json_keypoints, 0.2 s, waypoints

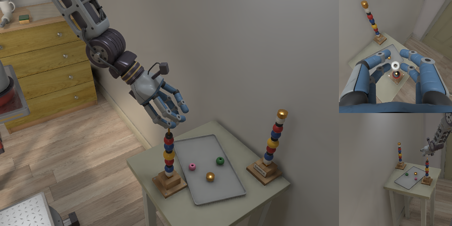R 621 -488 297, 48 -54 -69, -75 -66 0, 19, tips 18 -18 146, 18 17 146, -18 18 147, -18 -19 147. Camera 297 -957 761, 42 66 -62, 84 -54 0
{"arm": {"points": [563.0, -422.5, 380.0, 635.2, -474.6, 297.1, 605.9, -500.5, 297.2], "thumb": [18.4, -17.6, 146.4], "index": [18.4, 17.5, 146.3], "middle": [-18.4, 18.3, 146.9], "ring": [-18.4, -18.8, 147.0]}}

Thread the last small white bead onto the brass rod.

{"arm": {"points": [556.0, -415.1, 378.0, 627.6, -467.8, 295.1, 598.8, -493.1, 295.2], "thumb": [18.4, -17.1, 146.5], "index": [18.4, 17.9, 146.6], "middle": [-18.4, 10.6, 144.3], "ring": [-18.4, -8.9, 144.1]}}
